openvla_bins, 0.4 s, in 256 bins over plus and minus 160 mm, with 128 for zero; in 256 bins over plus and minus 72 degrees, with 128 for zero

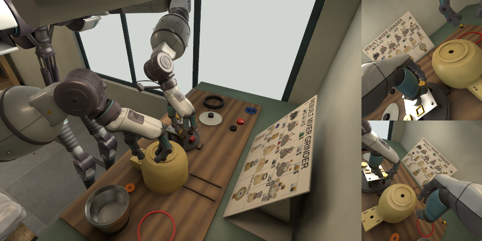R -90 97 578, 2 78 62, 100 -2 -1, 27, tips 22 34 153, 33 82 155, 9 82 155. L 2 37 788, 2 78 63, -78 -38 50, 12, tips 26 -43 153, 34 -75 155, 8 -74 154. Base. Camera 629, -2 -78 -62

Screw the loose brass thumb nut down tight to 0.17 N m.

128 128 128 128 128 128 60 128 128 128 128 128 128 128 128 128 128 128 128 129 145 142 0 127 128 127 128 128 128 128 128 128 128 128 128
